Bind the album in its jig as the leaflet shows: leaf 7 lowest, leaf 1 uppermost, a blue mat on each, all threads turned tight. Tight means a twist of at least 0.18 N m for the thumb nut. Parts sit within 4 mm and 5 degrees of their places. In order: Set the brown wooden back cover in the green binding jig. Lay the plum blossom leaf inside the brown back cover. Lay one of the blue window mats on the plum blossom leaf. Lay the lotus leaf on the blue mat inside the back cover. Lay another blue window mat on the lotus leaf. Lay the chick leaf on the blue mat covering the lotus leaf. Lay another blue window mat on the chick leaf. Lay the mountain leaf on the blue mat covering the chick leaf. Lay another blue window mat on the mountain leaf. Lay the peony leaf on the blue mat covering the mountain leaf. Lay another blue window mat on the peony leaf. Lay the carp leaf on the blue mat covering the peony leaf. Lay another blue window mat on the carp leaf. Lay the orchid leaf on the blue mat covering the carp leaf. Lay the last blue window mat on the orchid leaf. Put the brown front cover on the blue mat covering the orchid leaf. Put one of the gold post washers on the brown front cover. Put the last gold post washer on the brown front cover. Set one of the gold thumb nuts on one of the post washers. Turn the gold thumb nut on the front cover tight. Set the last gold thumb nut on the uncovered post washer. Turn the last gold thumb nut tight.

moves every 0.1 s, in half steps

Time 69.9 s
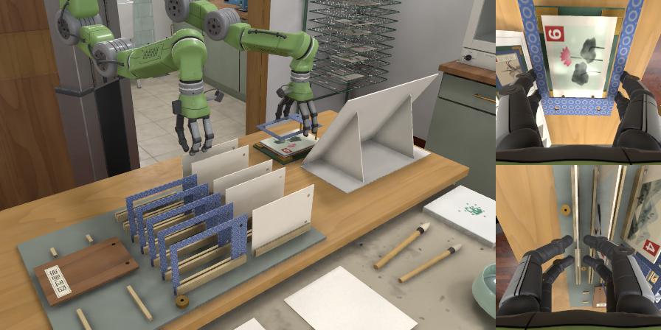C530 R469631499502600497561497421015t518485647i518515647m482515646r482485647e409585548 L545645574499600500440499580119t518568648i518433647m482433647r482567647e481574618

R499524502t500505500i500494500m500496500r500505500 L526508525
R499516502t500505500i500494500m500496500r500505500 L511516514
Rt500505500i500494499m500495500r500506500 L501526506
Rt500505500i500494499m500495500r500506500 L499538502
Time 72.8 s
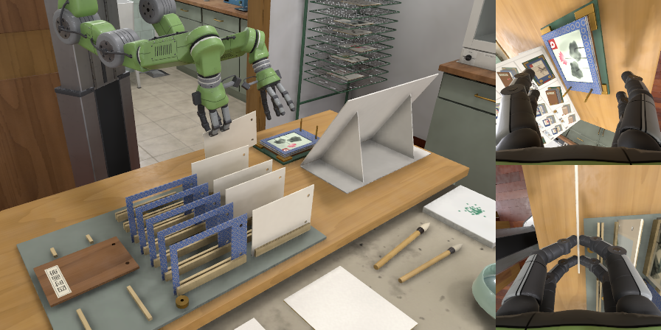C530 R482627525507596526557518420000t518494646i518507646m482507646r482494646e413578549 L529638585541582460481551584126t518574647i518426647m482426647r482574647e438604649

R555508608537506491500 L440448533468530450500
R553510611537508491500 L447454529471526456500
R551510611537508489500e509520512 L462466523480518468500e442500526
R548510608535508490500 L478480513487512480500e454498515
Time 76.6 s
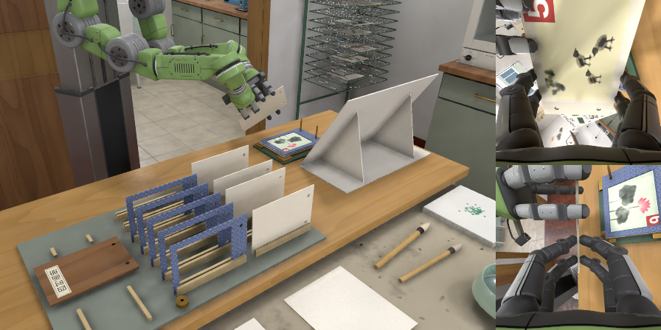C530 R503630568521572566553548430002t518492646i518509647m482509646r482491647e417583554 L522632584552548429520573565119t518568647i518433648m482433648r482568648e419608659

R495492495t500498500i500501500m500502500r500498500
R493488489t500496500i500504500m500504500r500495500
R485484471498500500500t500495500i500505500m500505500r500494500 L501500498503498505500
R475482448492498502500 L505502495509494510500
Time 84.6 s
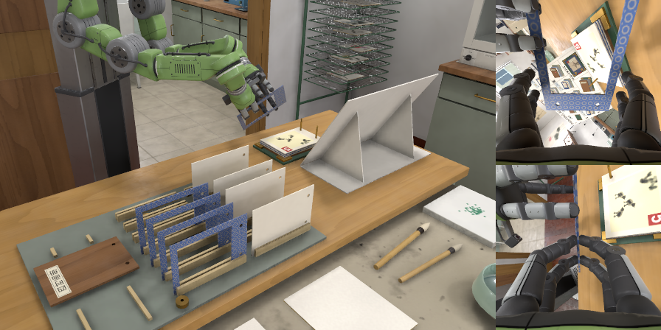C530 R503631569521572566552549430000t518493646i518506647m482507646r482494646e417583554 L521631586554552434517570569126t518574647i518426647m482426646r482574647e417608659

L505508488
L501502496498500500500t500495500i500505500m500505500r500495500
hold
Lt500495500i500505500m500505500
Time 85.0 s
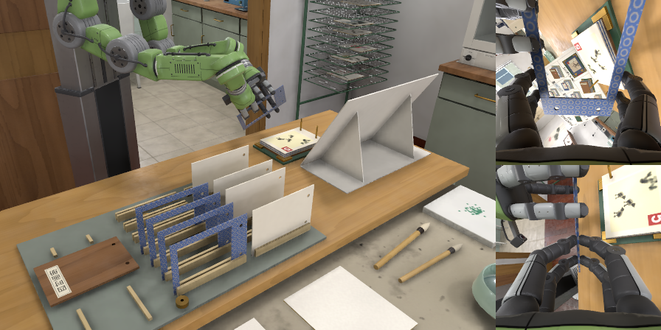C530 R503631569521572566552548430000t518493646i518506646m482507646r482494646e417583554 L522632585554552433517570569123t518570647i518430647m482430646r482570647e419609659

Lt500501500i500501500m500501500r500501500
Lt500494502i500511503m500511503r500490503
Lt500486504i500522505m500522505r500477505
Lt500479504i500529504m500530504r500470504
Li500528504r500471504
Rt500509496i500486494m500487494r500514494
R498498500t500501500i500499500m500499500r500501500 Li500528504m500529504
R498496499t500499500i500501500m500501500r500499500
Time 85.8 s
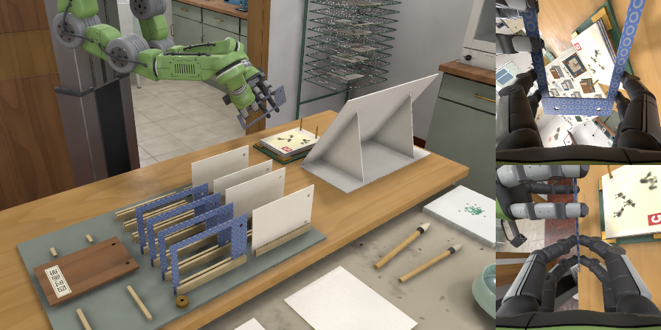C530 R503631569521572566552548430000t518492647i518507647m482508646r482493647e417583554 L522632585553552433517570569119t518568647i518433647m482433647r482568648e419609659

Rt500499500i500501500m500501500r500499500
R497494497t500498499i500501499m500501499r500499499
R496490491t500498499i500502499m500502499r500498499 L498500500
R492484473496500499500t500494499i500507499m500506499r500493499 L500500498502498501500
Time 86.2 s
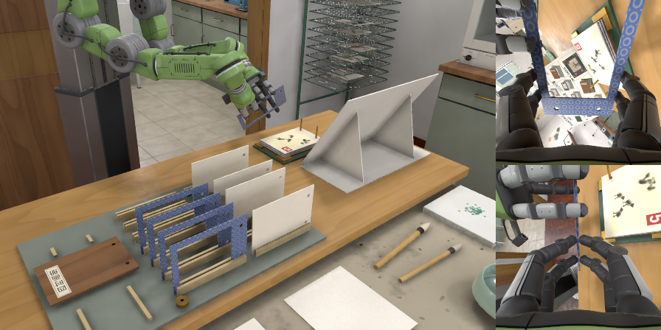C530 R503630568521572566552548430004t518490646i518509647m482510646r482491646e417583553 L522632585553552433517570569119t519568647i518433647m482433647r482568648e419609659

R488480447490498500500t500495500i500506500m500505500r500494500 L503502495506496507500
R484480417482498502500 L510506489512490516500
R484484391472496505500t500499501 L518512481519484526500
R484490374466494506500m500501501 L527514475525478535500
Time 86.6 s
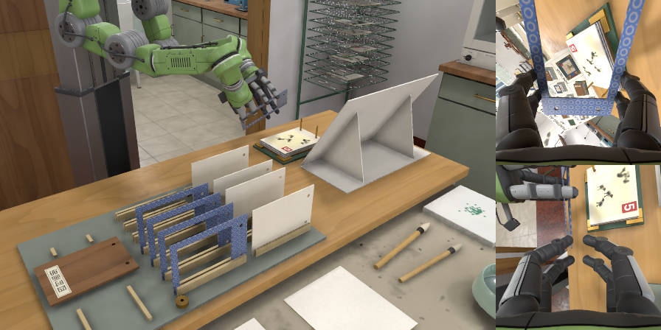C530 R500626552520580557553540425014t518485646i518515647m482514646r482486646e419579550 L524634583551563441505566575119t519568647i518433647m482433647r482568648e425608656

R485490366464494504500 L532516472529474543500
R484492364464496504500e522490464 L532516472531472544500
R483492366462496505500e520498464 L532516472531472544500
R481494367462494505500 L532516472531474546500
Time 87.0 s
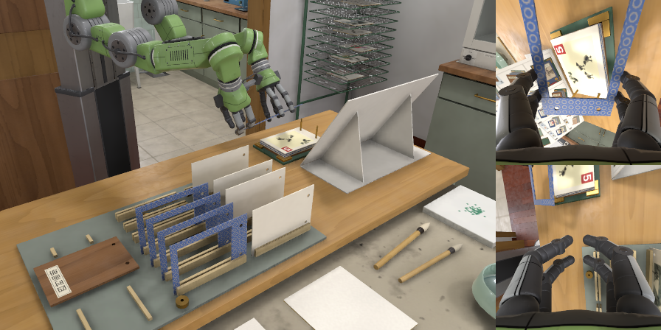C530 R498625523515592536555522419014t518485647i518515647m482515647r482485646e423576542 L531639578537586466472545585119t519568647i518433647m482433647r482568648e446603642

R481496369462494505500 L532518472531474546500
R483500368462496505500 L533518474531474544500
R485502368462496505500 L531518476528474541500
R484504370464496504500 L526514479524480533500
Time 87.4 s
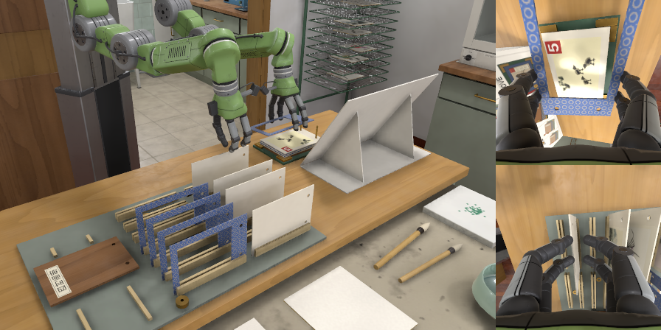C530 R494626494511599512557504418014t518485647i518515647m482515647r482485646e427576534 L537643572512599491446514583119t519568647i518433647m482433647r482568648e468588624

R484504374464496502500 L517508486516486525500
R485504395467496502500 L507502494510492514500
R489502427476496502500 L500498502
R492498459484498502500
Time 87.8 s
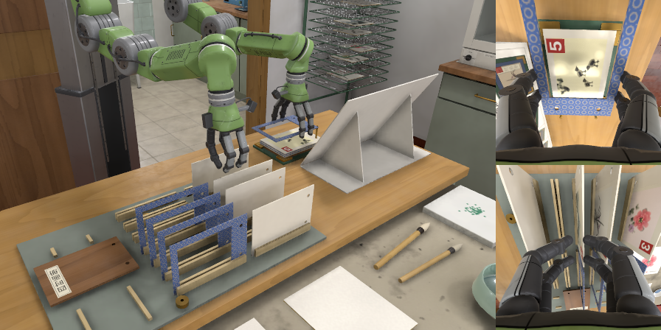C530 R492627471509599493560489421014t518485647i518515647m482515647r482485646e429577528 L540645570499600500440499580119t519568647i518433647m482433647r482568648e478578617

R496498484
hold
hold
hold
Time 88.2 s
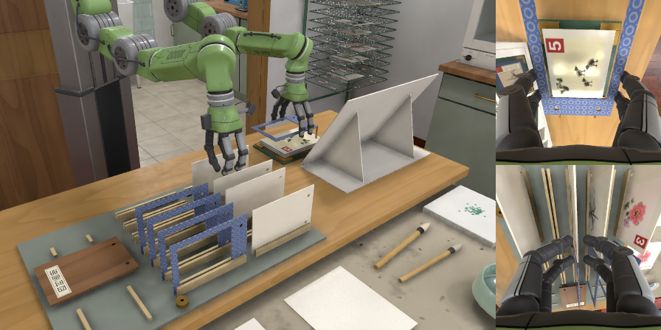C530 R491627469509599489560486421014t518485647i518515647m482515647r482485646e429577527 L540644570500600500440500580119t519568647i518433647m482433647r482568648e478578617

R499498502
hold
R497496505
hold
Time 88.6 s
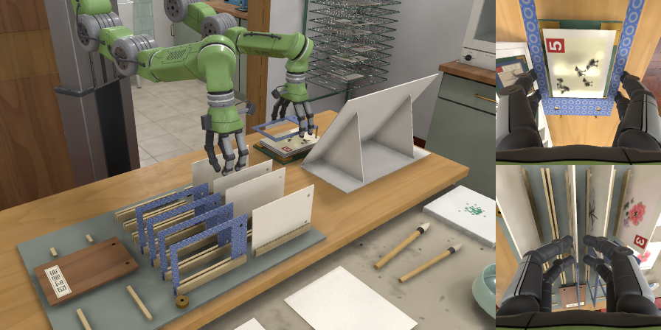C530 R491627469509599489560486421014t518485647i518515647m482515647r482485646e429577527 L540644570500600500440500580119t519568647i518433647m482433647r482568648e478578617

hold
hold
R499506504 L508500508
R499514502 L516500517500498500500i500529504r500473504
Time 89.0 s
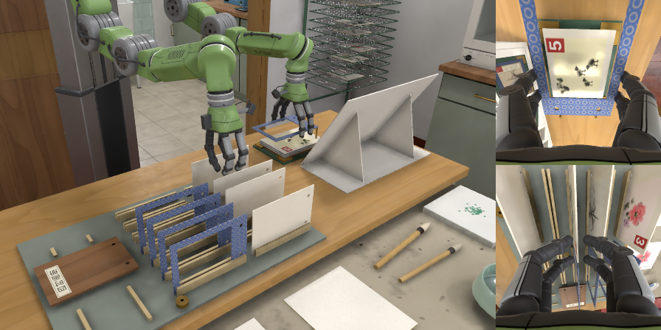C530 R491627469509599489560486421014t518485647i518515647m482515647r482485646e429577528 L540645571500600500440500580119t519568647i518433647m482433647r482568648e478578617

R499522502 L527500527499498502500
R500526502498498500500t500503500i500497500m500497500r500502500 L534500531499498502500
R501522504t500505500i500495500m500494500r500504500 L527506527
R499514504t500505500i500495500r500505500 L514512515
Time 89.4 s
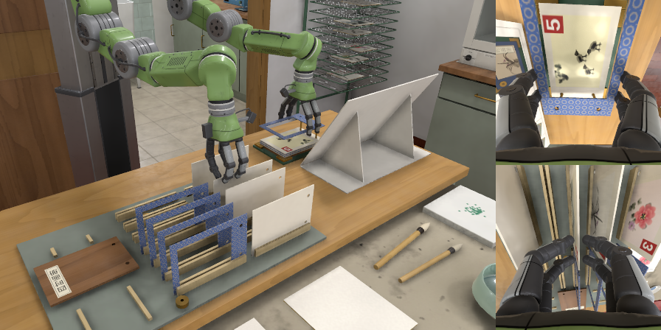C530 R492633469508599489561486422009t518488647i518513647m482513647r482487646e429579528 L547646576498600500439499579119t519568647i518433647m482433647r482568648e483576619

R499504502t500505500i500495500m500494500r500505500 L504524507
Rt500505500i500495500m500494500r500505500 L499532504
Rt500505500i500495500m500494500r500505500 L497540503
Rt500501499i500499499m500498499r500501500 L497542503
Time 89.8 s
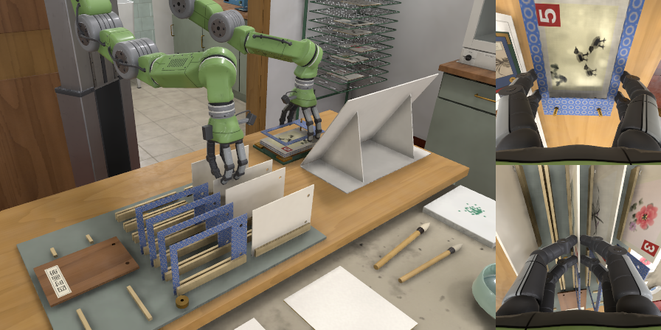C530 R492633469509599489561486422000t518492647i518509647m482508648r482492647e429580528 L547652576498600500439499579119t519568647i518433647m482433647r482568648e484576618

R499494502t500507496i500490495m500489494r500509495 L497534503
R499488504t500513493i500481490m500480489r500518490 L499518502t500486503i500522504m500522504r500480504
R502474510502500500500t500518490i500475486m500475485r500524486e507494496 Lt500495501i500507502m500507502r500493502
R511464520506500499500t500517491i500477487m500476486r500523487e511488495 Lt500501500i500499500m500499500r500500501
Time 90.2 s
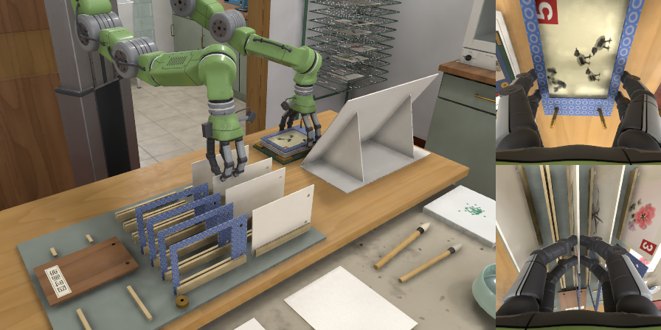C530 R492631470509599489561486422000t518493646i518507646m482506646r482493646e429579528 L547656576499600499439500579120t519569647i518433647m482432647r482569647e485576618

R529460543512502497500r500522488 Li500499500m500499500r500501500
R545462567518502496500 Lt500501500i500499500m500499500r500501500
R556470589523500494500m500477487 L497492505498500500500t500502501i500498501m500499501r500501501
R563474602529500493500 L493482506497500497500t500503501i500497501m500498501
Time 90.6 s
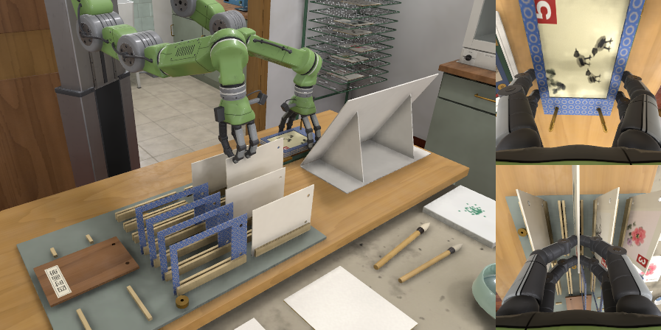C530 R500624482511599500560494420000t518494646i518507646m482506646r482493646e433574529 L547657576498600499439500579126t519572647i518429647m482429647r482571647e485576618

R563484610531500493500 L482468510491506490500t500502500e457552529
R559492611529500493500 L469458516487514478500i500499500m500498500r500501500e425582549
R546500606529502493500 L457454525480520468500r500502499
R533502603527504494500e513506520 L447454529475524463500i500499499m500499499
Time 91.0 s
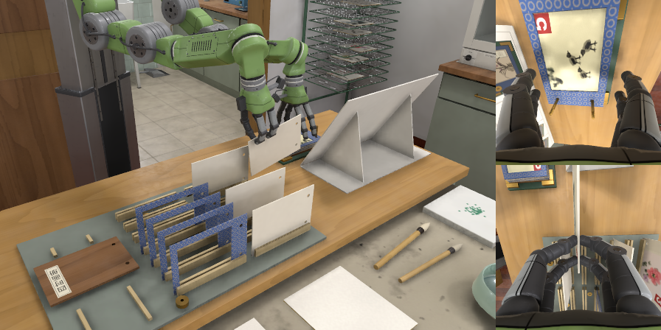C530 R513623505515597521560508420000t518494646i518507646m482506646r482493646e438570533 L543649579512599490447515583126t519573647i518427648m482427647r482572648e470591627

R513506608528504495500 L442454532471526457500
R495510618530504497500 L440450533469528454500
R480512622533504498500 L436448534468530450500m500499500
R469514622533504500500 L437448536468532450500
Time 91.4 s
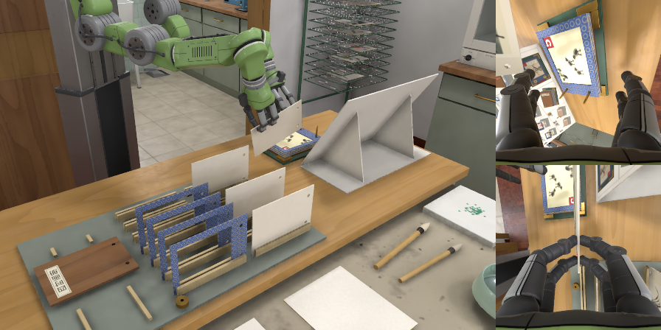C530 R513624529518590539557523421000t518494646i518507646m482506646r482493646e434574540 L531639584538585465474547585126t519573647i518426647m482426646r482573647e443605645

R463516622531504501500 L438452535468532450500
R463518622531506501500 L442454532468530450500
R466520617531506499500 L453460528474524459500
R469522612529504499500 L468470520483516471500
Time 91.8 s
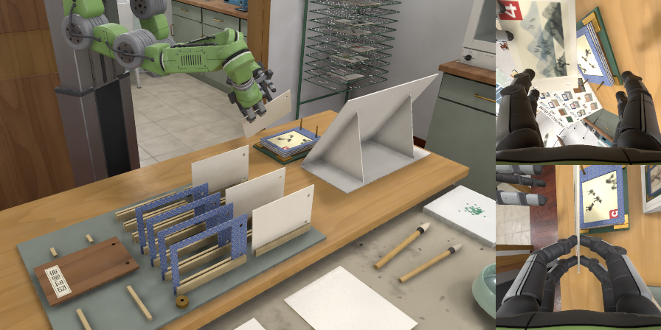C530 R506627555520580557554539426000t518494646i518507646m482506646r482493646e423580549 L520629590552560440510566574126t519573647i518426647m482426647r482574647e418608659

R474520590525504500500 L484484510490508484500
R484516561516502500500 L495494503494502493500
R491508533510502500500
hold
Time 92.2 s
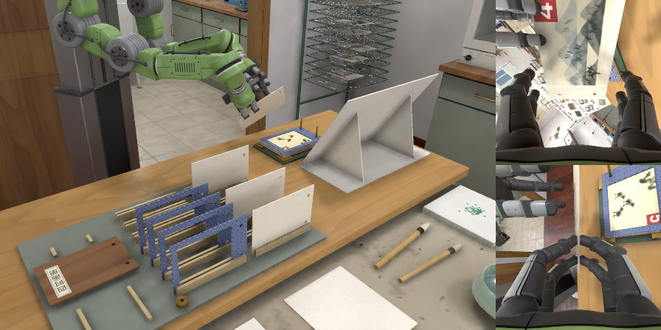C530 R503631569521573566553548430000t518494646i518507646m482506646r482493646e417583554 L518627591554553435517569571126t519573647i518426647m482426647r482574647e414608660

R497500503
hold
hold
hold
hold
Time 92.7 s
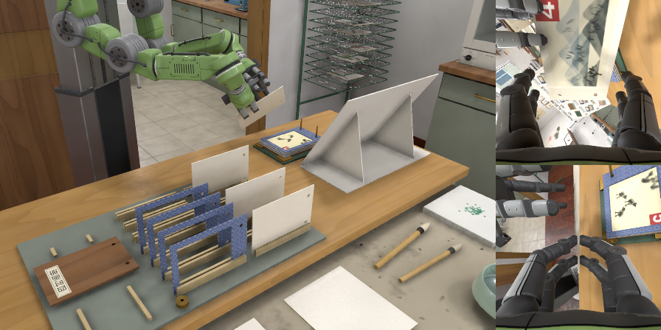C530 R503631569521572566552549430000t518494646i518507646m482506646r482493646e417583554 L518627591554553435517569571126t519573647i518426647m482426647r482574647e414608661

R500500498
hold
hold
hold
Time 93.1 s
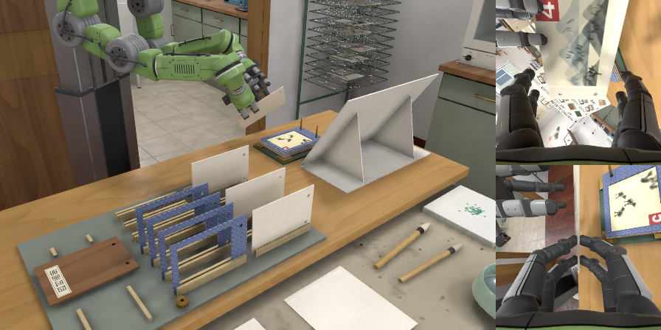C530 R503631569521572566552549430000t518494646i518507646m482506646r482493646e417583554 L518627591554553435517569571126t519573647i518426647m482426647r482574647e414608661

L504510489500502500500
L511520477500502502500
L514522472501502504500
L515518476499502502500
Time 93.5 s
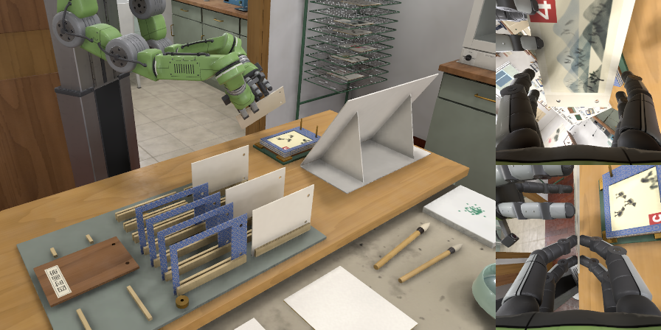C530 R503631569521572566552549430000t518494646i518507646m482506646r482493646e417583554 L520630587553554435517569571126t519573647i518426647m482426647r482574647e418609659

L508512484499502502500
L503508493t500498500i500503500m500503500r500498500
Lt500496500i500505500m500505500r500495500
Li500505500
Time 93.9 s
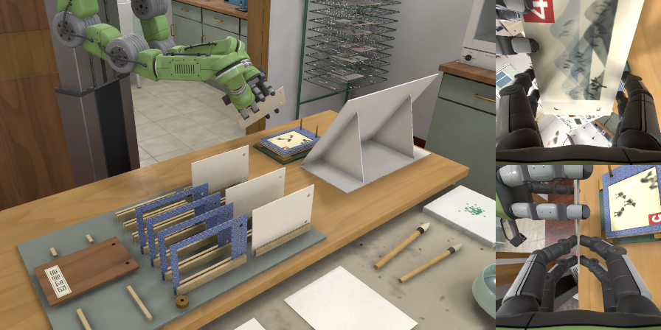C530 R503631569521572566552549430000t518494646i518507646m482506646r482493646e417583554 L522632585551554434517569570126t519571647i518429647m482429647r482571647e420609658

Lt500497500i500504500m500504500r500497500
Lt500497500i500499500m500499500r500502500
Lt500498501i500506502m500505502r500495502
L498498500t500491503i500518504m500517504r500483504
Lt500484503i500530504m500529504r500472504
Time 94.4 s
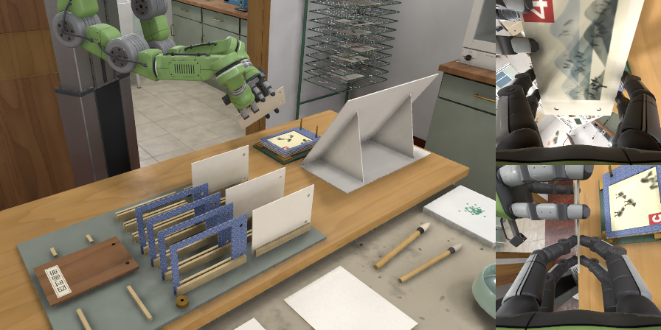C530 R503631569521572566552549430000t518494646i518507646m482506646r482493646e417583554 L521632585551555434517569570120t519569648i518432647m482432647r482568648e420609658

Rt500512494i500482491m500482492r500517492 Lt500481504i500531504m500530504r500470504
Rt500504498i500494497m500494497r500506497
R498496499t500499500i500501500m500501500r500499500
Rt500499500i500501500r500499500
R497496497t500499500i500501500m500501500r500499500
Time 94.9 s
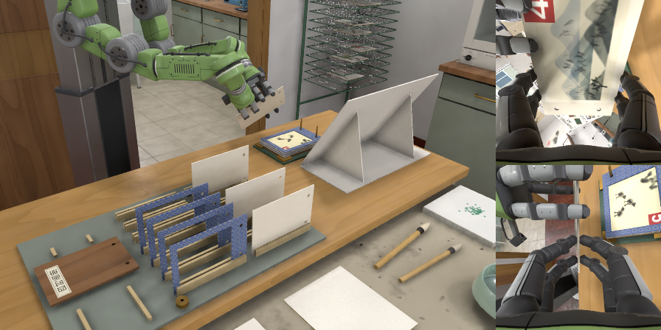C530 R503631569521572566552549430002t518491647i518509647m482508647r482491646e417583554 L521632585551554434517569570119t519568648i518433647m482433647r482568648e420609658

R494492493t500498500i500502500m500502500r500498500
R492486485t500495500i500505500m500506500r500495500 L498500500
R483482463494498499500t500495500i500505500r500495500e498498490 L501502498505498505500
R473480437490498500500t500496500 L506504492509494510500
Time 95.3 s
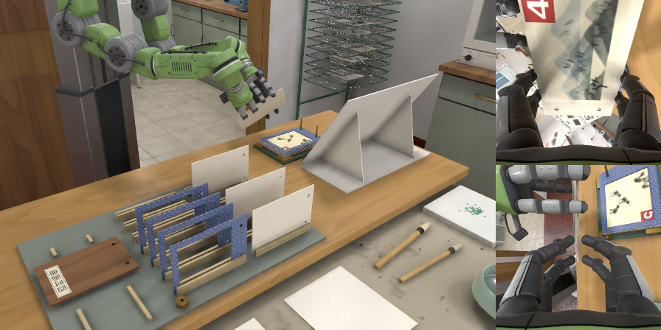C530 R501628563521574564553547429011t518486647i518513647m482514647r482487646e416583553 L522633585551557436514568572119t519568648i518433647m482433647r482568648e420609658

R462484408484498502500 L517506484515486521500
R456490391478496503500 L523510476522480532500
R453492382476496504500 L530512472528474539500
R450492378474496504500 L532516472531472542500
